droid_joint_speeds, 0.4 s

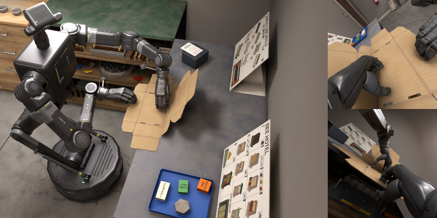R joints 44 15 -87 121 -43 -97 77, 416 31 -3, 73 3 -68, 68 4 73, 29, tips 15 25 125, 21 69 125, 4 69 125, -12 70 122, -27 72 109. L joints 79 22 -68 67 95 -70 -43, 569 37 17, 1 -1 -100, -15 99 -1, 65, tips 14 -6 125, 21 -86 125, 4 -86 126, -12 -87 122, -27 -89 109. Torso joints 266. Base. Camera 873 -1065 1250, -16 64 -75, 97 23 -2

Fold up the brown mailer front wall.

[0.11, -0.02, 0.08, 0.04, 0.13, -0.03, -0.07, 0.69, 0.000, 0.000, 0.000, 0.000, 0.000, 0.000, 0.000, 0.000, 0.000, 0.000, 0.000, 0.000, 0.000, 0.000, 0.000, 0.02, 0.01, -0.05, 0.00, 0.04, 0.03, 0.00, 0.48, -0.002, -0.010, -0.002, 0.000, 0.011, 0.000, 0.002, 0.004, -0.001, 0.000, 0.000, 0.000, 0.000, 0.000, 0.000, 0.000, 0.000, 0.000, 0.000]
